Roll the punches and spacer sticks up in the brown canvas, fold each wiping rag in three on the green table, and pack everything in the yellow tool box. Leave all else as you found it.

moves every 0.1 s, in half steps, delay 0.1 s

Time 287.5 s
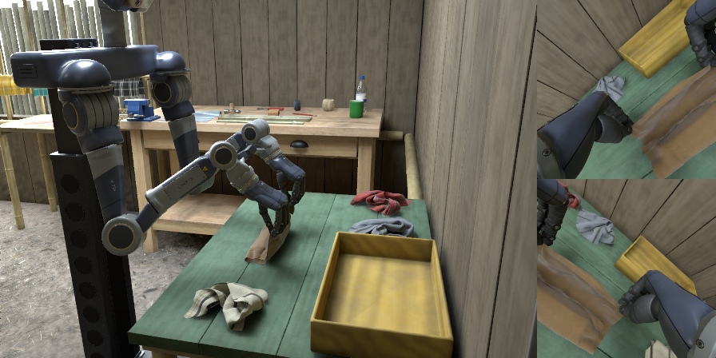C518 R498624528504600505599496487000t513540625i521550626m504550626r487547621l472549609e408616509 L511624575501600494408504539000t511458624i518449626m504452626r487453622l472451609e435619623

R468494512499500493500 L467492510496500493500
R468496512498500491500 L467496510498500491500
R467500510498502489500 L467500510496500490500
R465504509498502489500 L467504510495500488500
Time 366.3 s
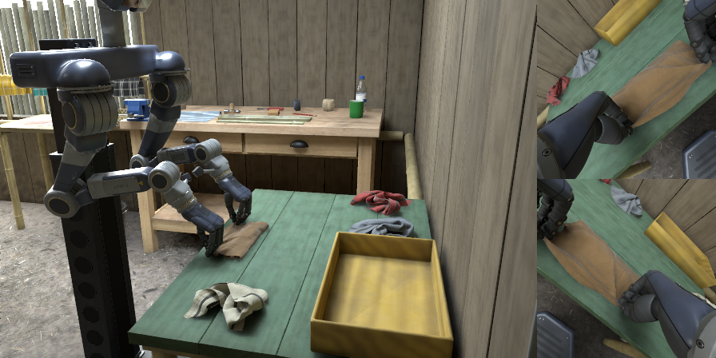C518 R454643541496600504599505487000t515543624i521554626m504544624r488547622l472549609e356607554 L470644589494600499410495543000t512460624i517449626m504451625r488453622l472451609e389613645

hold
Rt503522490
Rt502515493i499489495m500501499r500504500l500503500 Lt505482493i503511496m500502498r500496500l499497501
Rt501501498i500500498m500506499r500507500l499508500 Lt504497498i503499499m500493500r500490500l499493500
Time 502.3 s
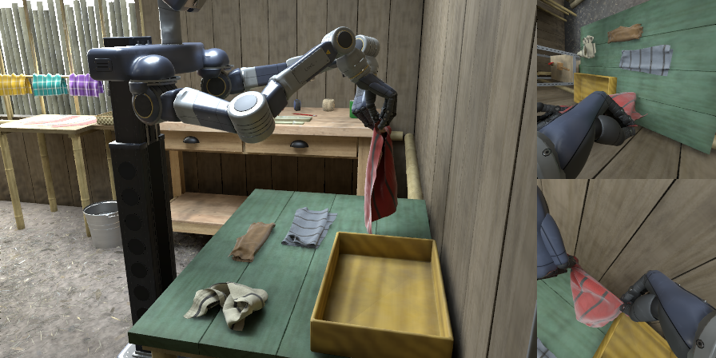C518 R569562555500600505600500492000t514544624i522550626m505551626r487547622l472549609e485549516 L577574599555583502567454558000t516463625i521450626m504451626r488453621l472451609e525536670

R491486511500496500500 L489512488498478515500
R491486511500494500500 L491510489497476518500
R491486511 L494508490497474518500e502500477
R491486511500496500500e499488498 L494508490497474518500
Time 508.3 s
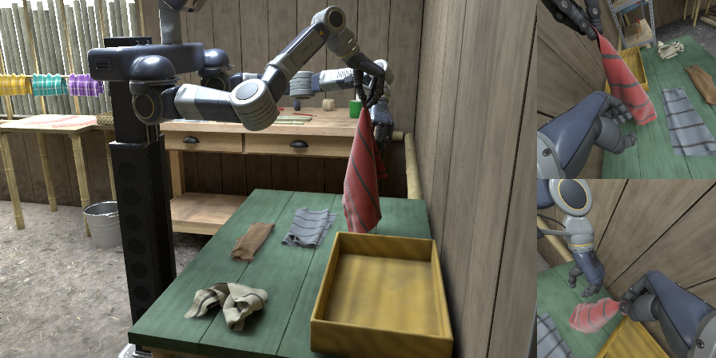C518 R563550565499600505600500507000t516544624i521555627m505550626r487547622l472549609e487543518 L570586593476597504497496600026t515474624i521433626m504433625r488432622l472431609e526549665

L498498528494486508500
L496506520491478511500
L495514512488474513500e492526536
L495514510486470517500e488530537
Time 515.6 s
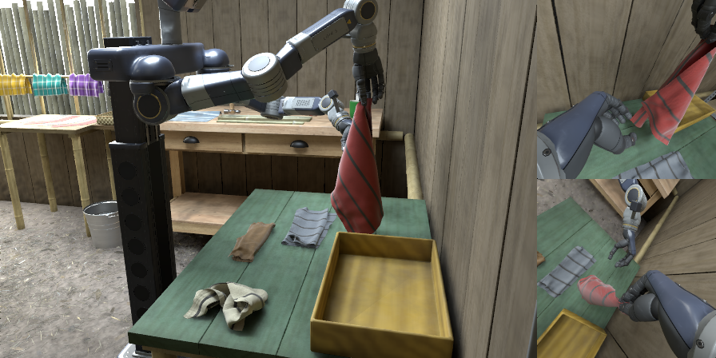C518 R561550566504592460524538589000t515544624i521553626m505550626r487547622l472549609e494529538 L562595602471563428407501538026t515474624i521433626m504433625r488432622l472431609e501573708

R494500500490472504500 L493494498501498502500
R494498500491472505500 L494494500503498500500
R493498501491472505500 L496496498
R493500501491472502500 L496496498500498500500
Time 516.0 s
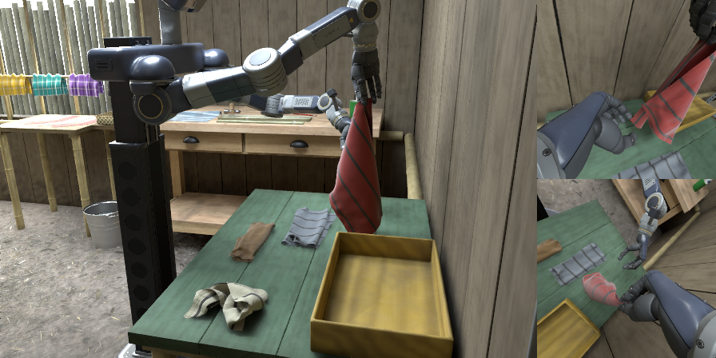C518 R561549567511588455501545589000t515544624i521553626m505550626r487547622l472549609e494526545 L561594602472564428407500536026t515474624i521433626m504433625r488432622l472431609e501572709

R492500499491472502500 L496496498
R492500497490472504500 L496496498
R493500498490472504500
R493500501490474504500 L497498500502500499500
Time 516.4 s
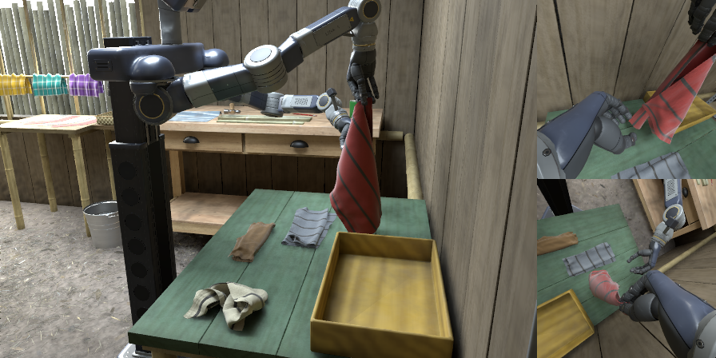C518 R561550567518586452484551585000t515544624i521553626m505550626r487547622l472549609e495525548 L561594602472564428407500536026t515474624i521433626m504433625r488432622l472431609e501571709

R493500501491474505500 L497498500
R492498499491474505500 L496498498
R493498498491476502500
R493500498493480501500
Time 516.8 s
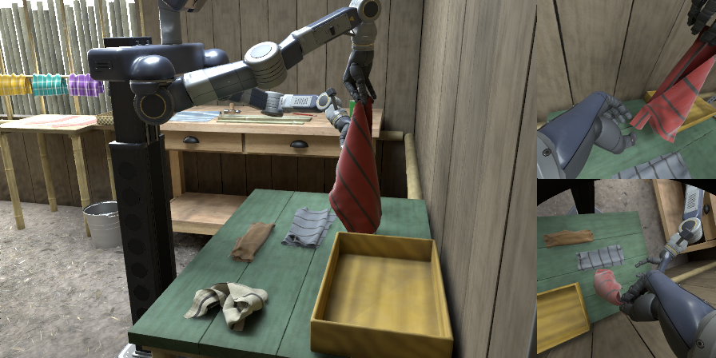C518 R561549567526583450465556575000t515544624i521553626m505550626r487547622l472549609e495523554 L561594602473564428407500536026t515474624i521433626m504433625r488432622l472431609e501571709

R493500498496488501500
R493500498498494501500
hold
hold
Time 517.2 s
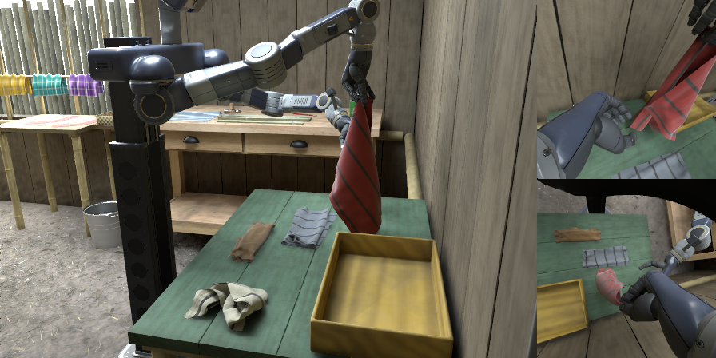C518 R560549567528582450460557571000t515544624i521553626m505550626r487547622l472549609e495523554 L561594602473564428407500536026t515474624i521433626m504433625r488432622l472431609e501571709

hold
hold
hold
R492500497 L497498497
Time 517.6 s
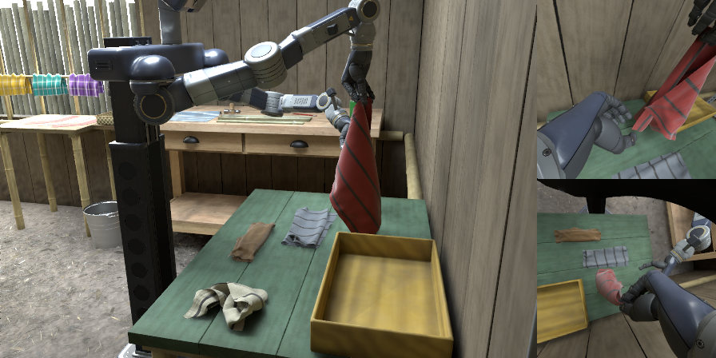C518 R560549567528582450460557572000t515544624i521553626m505550626r487547622l472549609e495523554 L561594602473564428407500536026t515474624i521433626m504433625r488432622l472431609e501571709

hold
L497498497
hold
hold
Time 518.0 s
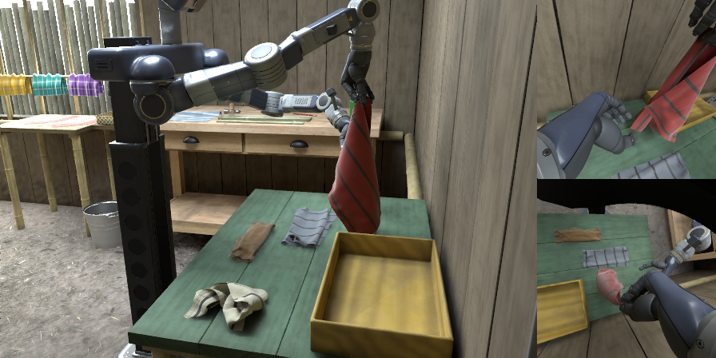C518 R560550567528582450460557572000t515544624i521553626m505550626r487547622l472549609e495524553 L561594601473564428407500536026t515474624i521433626m504433625r488432622l472431609e502571709

hold
hold
R495500497
hold
hold
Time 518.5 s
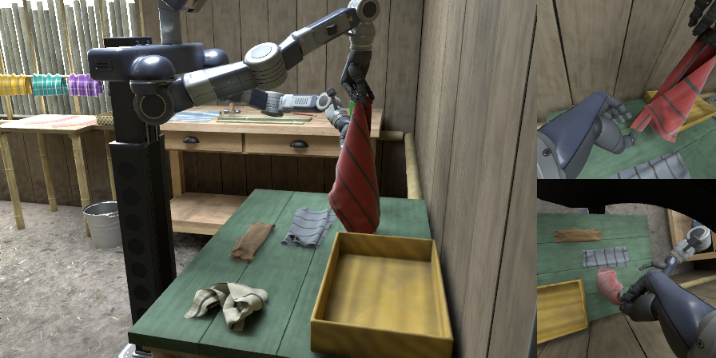C518 R560549567528582450460557572000t515544624i521553626m505550626r487547622l472549609e495524553 L561594601473564428407500536026t515474624i521433626m504433625r488432622l472431609e502571709

hold
hold
hold
hold
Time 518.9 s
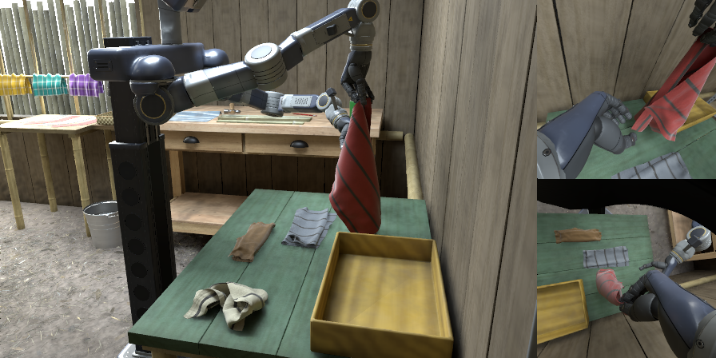C518 R560550566528582450460557572000t515544624i521553626m505550626r487547622l472549609e495524553 L561594601473564428407500536026t515474624i521433626m504433625r488432622l472431609e502571709

hold
hold
L497498497t500498500i500502500m500502500r500502500l500501500
L498496494t501496499i500503499m500501500
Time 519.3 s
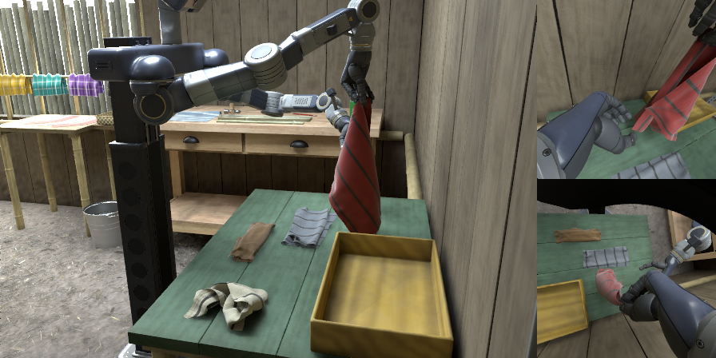C518 R560550566528582450460557572000t515544624i521553626m505550626r487547622l472549609e495524553 L561594601473564428407500536026t515474624i521433626m504433625r488432622l472431609e502571709

L501492489500506500500t500498500i500502500m500502500
L504486480500512500500t500495499i500504499
L506484473500516500500t500501501i500499500
L508480469500520500500t500496500i500502500m500502500
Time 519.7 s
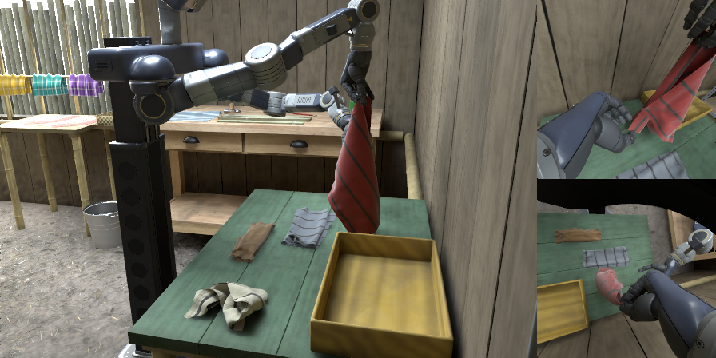C518 R560550566528582450460557572000t515544624i521553626m505550626r487547622l472549609e495524553 L562592598467564431410500543018t515469623i521437625m504435625r488434622l472431609e505571705

L508478469500520500500t500502501i500498501m500499500
L506478468500520500500m500499500
L506480468500520500500
L506480468500520500500
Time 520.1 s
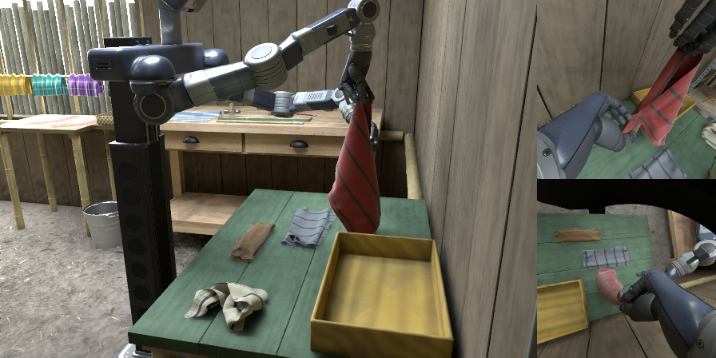C518 R560550566528582450460557572000t515544624i521553626m505550626r487547622l472549609e495524553 L563588592458564436416500555021t515471624i521435626m504434625r488434622l472431609e511570698

L508480469500520500500t500501500e533480453
L506480468502520499500
L502484469502514499500
L498488473499510498500
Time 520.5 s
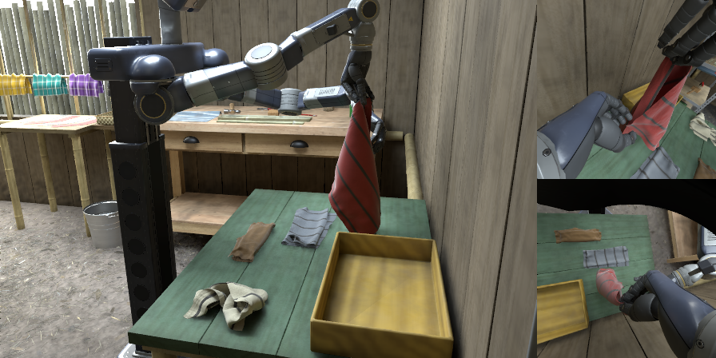C518 R560550566528582450460557572000t515544624i521553626m505550626r487547622l472549609e495524553 L565584586449564443426500567022t515472624i521435626m504434625r488434622l472431609e517566689

L495494476
L492500478500502500500
L490502479
L488502484
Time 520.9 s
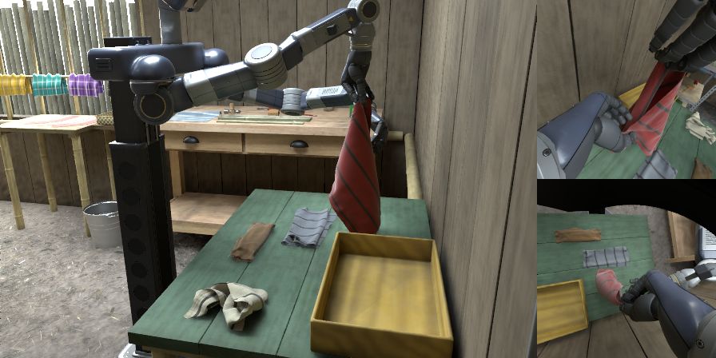C518 R560550566528582450460557572000t515544624i521553626m505550626r487547622l472549609e495524552 L564583580447564445428500569022t515472624i521435626m504434625r488434622l472431609e520566683

L485500486
L485500489
L485502489
L485502489
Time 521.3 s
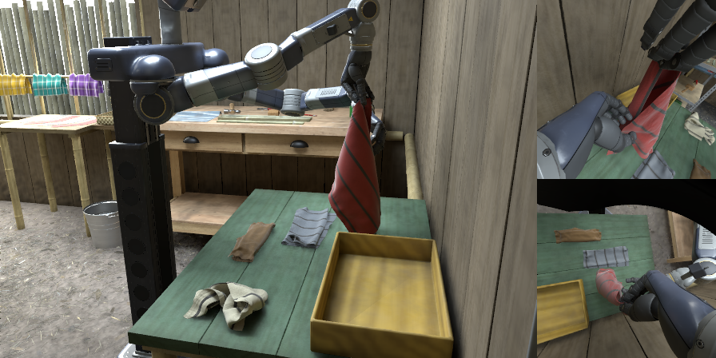C518 R560550566528582450460557572000t515544624i521553626m505550626r487547622l472549609e495524552 L562584578447564445428500569022t515472624i521435626m504434625r488434622l472431609e520566683

L485500489
L485500489
L485500489
L486500491e502496499
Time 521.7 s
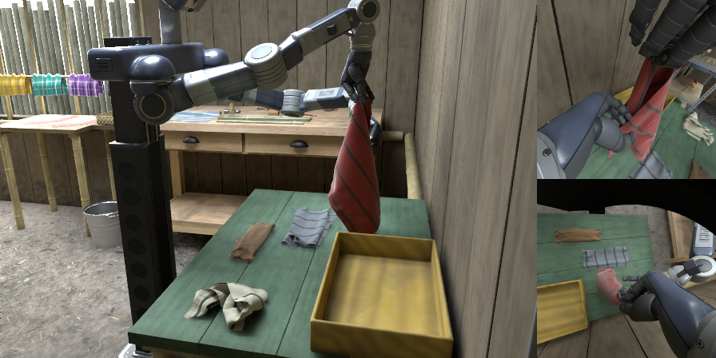C518 R560550566528582450460557572000t515544624i521553626m505550626r487547622l472549609e495524552 L559584576447564445428500569022t515472624i521435626m504434625r488434622l472431609e520567683

L486500491
L489500494
L492500497
L496500498
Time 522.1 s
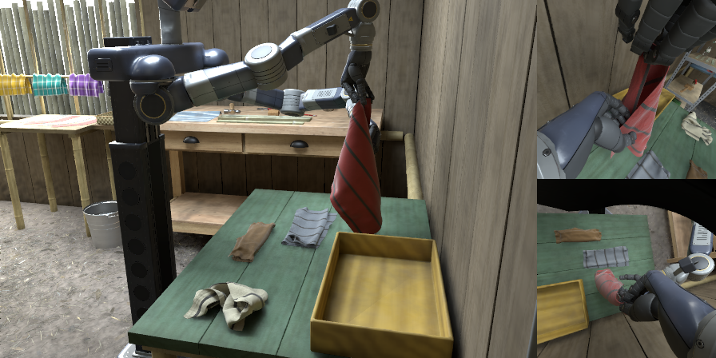C518 R560550566528582450460557572000t515544624i521553626m505550626r487547622l472549609e495524552 L557585574447564445428500569022t515472624i521435626m504434625r488434622l472431609e520566683

hold
hold
L496498498
hold
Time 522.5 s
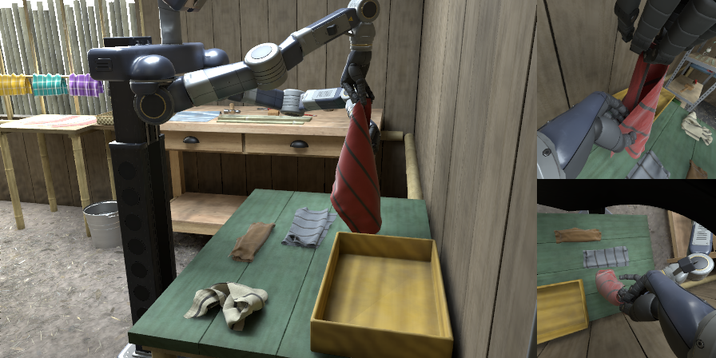C518 R560550566528582450460557572000t515544624i521553626m505550626r487547622l472549609e495524552 L557585574447564445428500569022t515472624i521435626m504434625r488434622l472431609e520566683

hold
hold
hold
hold
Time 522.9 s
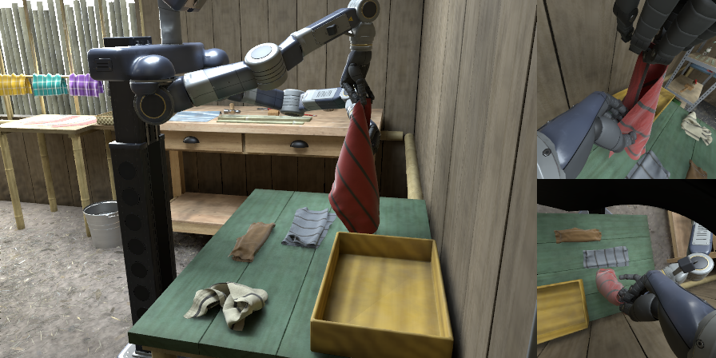C518 R560550566528582450460557572000t515544624i521553626m505550626r487547622l472549609e495524552 L557585574447564445428500569022t515472624i521435626m504434625r488434622l472431609e520566683

hold
hold
hold
hold
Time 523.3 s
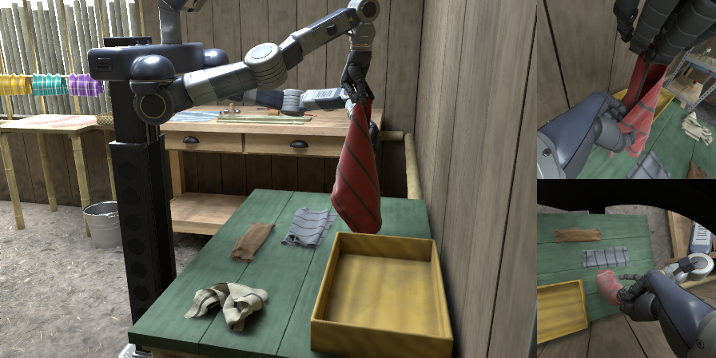C518 R560550566528582450460557572000t515544624i521553626m505550626r487547622l472549609e495524552 L557585574447564445428500569022t515472624i521435626m504434625r488434622l472431609e520566683

hold
hold
hold
hold
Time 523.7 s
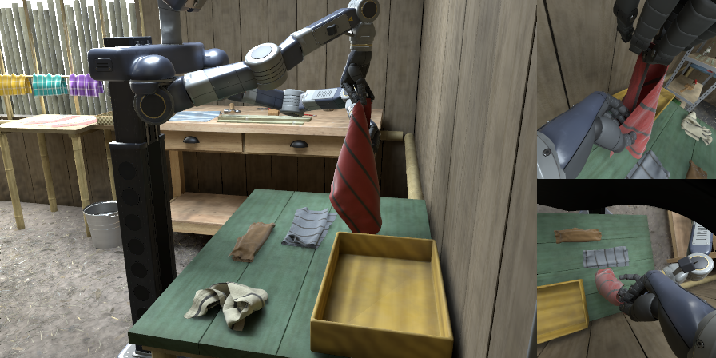C518 R560550566528582450460557572000t515544624i521553626m505550626r487547622l472549609e495524552 L557585574447564445428500569022t515472624i521435626m504434625r488434622l472431609e520566683

hold
hold
hold
hold
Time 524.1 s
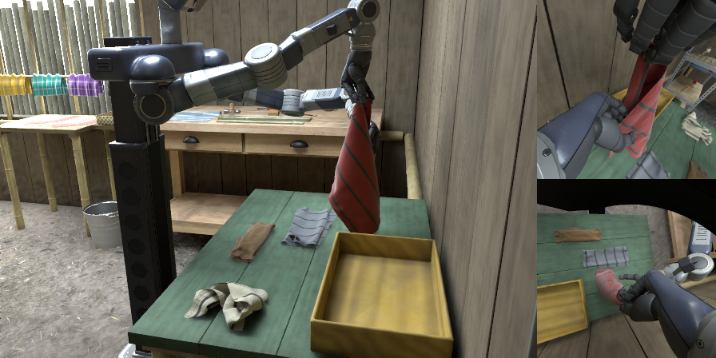C518 R560550566528582450460557572000t515544624i521553626m505550626r487547622l472549609e495524552 L557585574447564445428500569022t515472624i521435626m504434625r488434622l472431609e520566683

hold
hold
hold
hold
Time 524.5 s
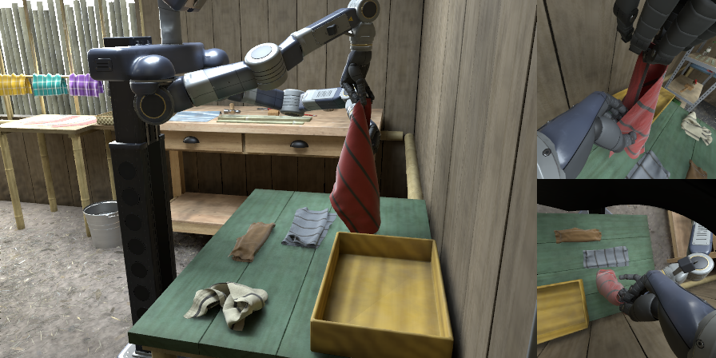C518 R560550566528582450460557572000t515544624i521553626m505550626r487547622l472549609e495524552 L557585574447564445428500569022t515472624i521435626m504434625r488434622l472431609e520566683

hold
hold
hold
hold
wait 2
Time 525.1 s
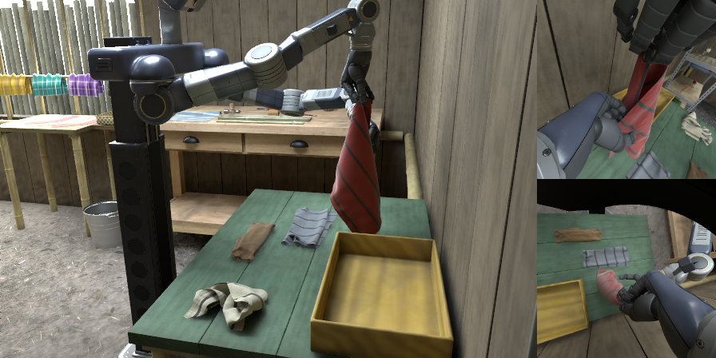C518 R560550566528582450460557572000t515544624i521553626m505550626r487547622l472549609e495524552 L557585574447564445428500569022t515472624i521435626m504434625r488434622l472431609e520566683

hold
L497500500
hold
L498504501
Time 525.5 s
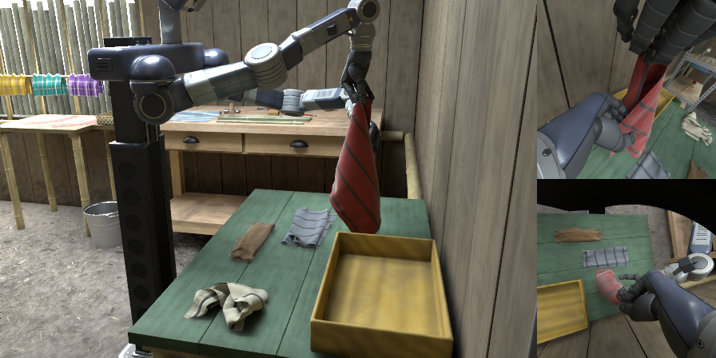C518 R560550566528582450460557572000t515544624i521553626m505550626r487547622l472549609e495524552 L557585574447564445428500569022t515472624i521435626m504434625r488434622l472431609e520567683

L498510501
L500514503
L500516503
L500518503
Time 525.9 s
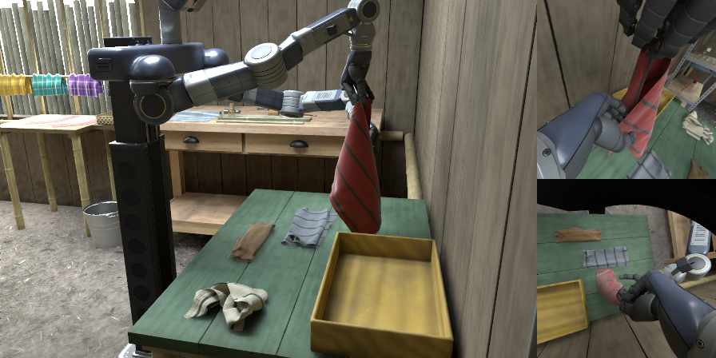C518 R560550566528582450460557572000t515544624i521553626m505550626r487547622l472549609e495524552 L557587575447564445428500569022t515472624i521435626m504434625r488434622l472431609e519568683

L498516504
L498516504
L500516503
L500516503
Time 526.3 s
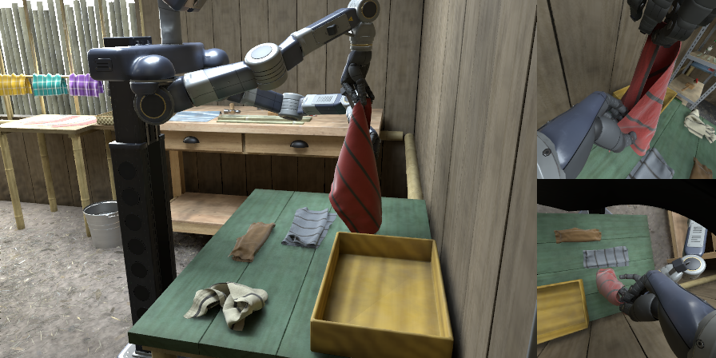C518 R560550566528582450460557572000t515544624i521553626m505550626r487547622l472549609e495524552 L558591576447564445428500569022t515472624i521435626m504434625r488434622l472431609e518571683

L498516501
L500514503
L498512501e500500500
L498506501
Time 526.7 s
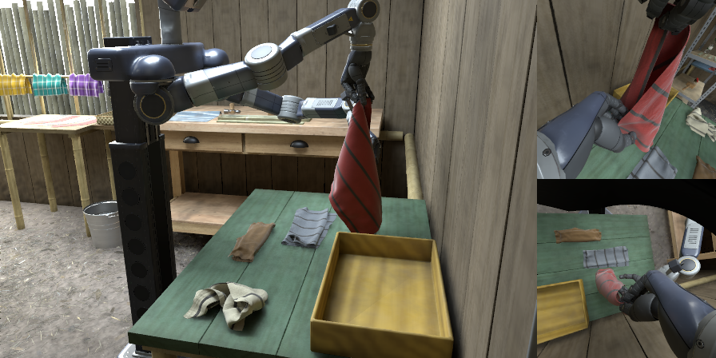C518 R560550566528582450460557572000t515544624i521553626m505550626r487547622l472549609e495524552 L558594576447564445428500569022t515472624i521435626m504434625r488434622l472431609e517573683

L498502501
hold
hold
hold
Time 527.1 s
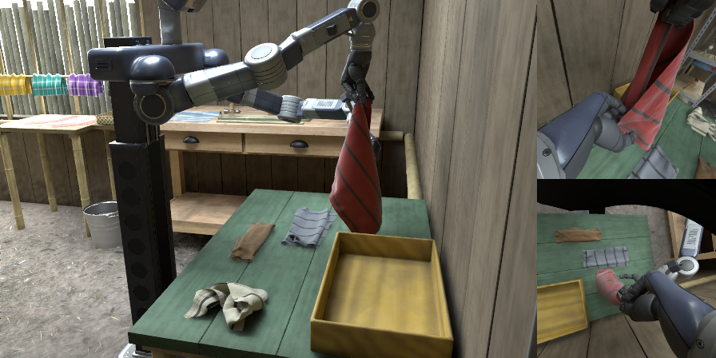C518 R560550566528582450460557572000t515544624i521553626m505550626r487547622l472549609e495524553 L558596577447564445428500569022t515472624i521435626m504434625r488434622l472431609e517572683

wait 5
L499500498t500495500i500506500m500505500r500505500l500505500
L500502497
L502506496t500495500i500507499m500505500r500505500l500505500
L505508496t500495500i500507499m500505500r500505500l501505500
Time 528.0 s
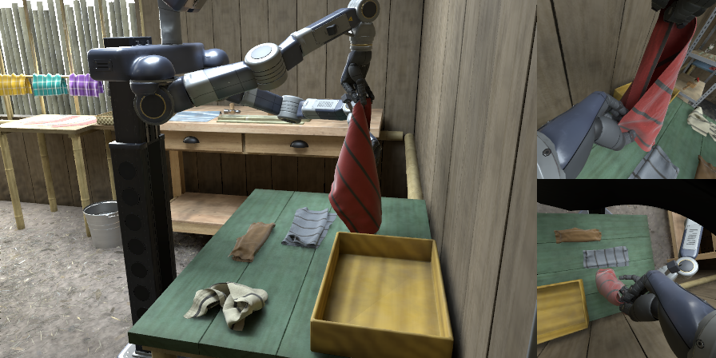C518 R560550566528582450460557572000t515544624i521553626m505550626r487547622l472549609e495524553 L559596576447564445428500569013t515468624i521440626m504439625r488439622l472436609e518572683

L503506497t500496500i500506500m500505500r500505500l501505500
L500502497t500496500m500505500r500505500l500505500
Lt500495500i500505500m500505500r500505500l500505500
Lt500495500i500506499m500505500r500505500l500505500
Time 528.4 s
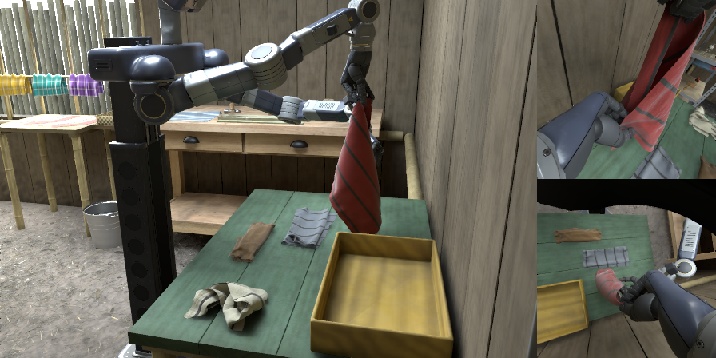C518 R560550566528582450460557572000t515544624i521553626m505550626r487547622l472549609e495524553 L560598576447564445428500569002t515463624i521446626m504444625r488444622l472442609e518573682

Lt500495500i500506499m500505500r500505500l500505500
Lt500493500m500506500r500505500l500505500
Lt500497499m500507499r500505500l500505500
Lt501486495i498508497m501504497
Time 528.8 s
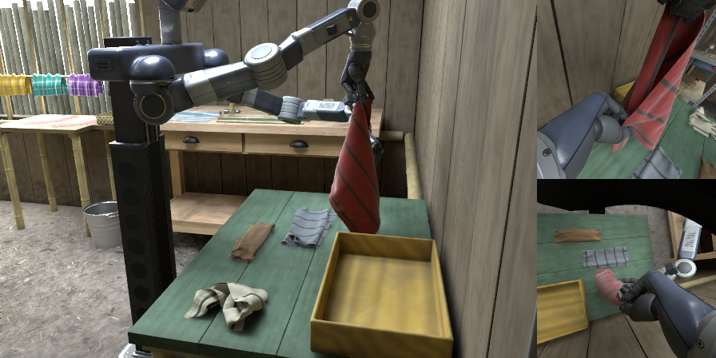C518 R560550566528582450460557572000t515544624i521553626m505550626r487547622l472549609e495524553 L560598576447564445428500569000t515463626i522448626m503449627r488451622l472449609e518573682

Lt502475491i498514495m501507496
Lt503467486i498517492m501508495
hold
hold
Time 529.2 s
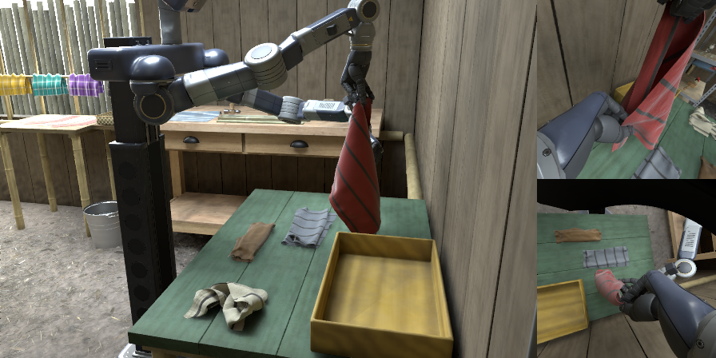C518 R560550566528582450460557572000t515544624i521553626m505550626r487547622l472549609e495524553 L560598576447564445428500569000t515460625i520448626m503449626r488453622l472451609e518573682

Li500519492
hold
hold
hold
